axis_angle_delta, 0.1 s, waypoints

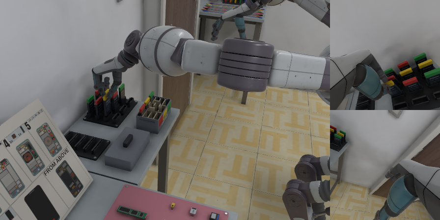R 601 -5 240, 0 0 -100, 100 0 0, 119, tips 21 -14 152, 30 130 154, 6 130 155. L 851 516 123, 9 3 -100, -91 -40 -10, 0, tips 22 -45 152, 24 -70 155, 9 -55 80. Base. Camera 84 1313 738, 45 -72 -53, -83 -55 4

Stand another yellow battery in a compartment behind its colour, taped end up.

right position: 0.0 0.0 0.0
left position: -0.2 -0.2 4.5; rotation: 0.75 -0.59 0.30 0.3; thumb: 0.1 -0.6 -0.2; index: 0.1 0.6 -0.2; middle: 0.0 0.0 0.0
base: 0.1 0.1 0.0
